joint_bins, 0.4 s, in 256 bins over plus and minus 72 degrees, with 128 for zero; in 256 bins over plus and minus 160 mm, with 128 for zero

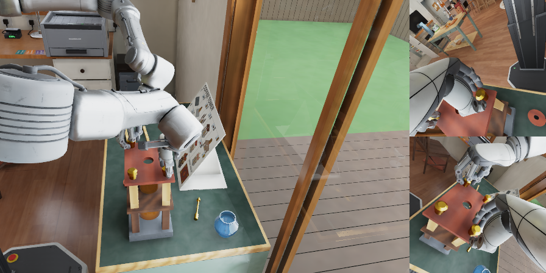R joints 82 61 -95 103 123 -39 -54, 606 -181 287, 1 0 -100, -2 100 0, 31, tips 15 27 134, 26 74 135, 7 74 135, -11 44 71. L joints 85 34 -88 98 124 -57 -72, 511 -38 287, 0 0 -100, 73 68 0, 31, tips 15 -27 134, 26 -74 135, 6 -74 135, -11 -43 71. Torso joints 922. Base. Camera 518 -844 866, 23 79 -57, 97 -21 9

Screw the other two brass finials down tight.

122 116 142 108 136 87 81 76 128 128 128 128 128 128 128 128 128 128 128 128 142 136 102 149 104 177 191 75 128 128 128 128 128 128 128 128 128 128 128 128 128 128 128 128
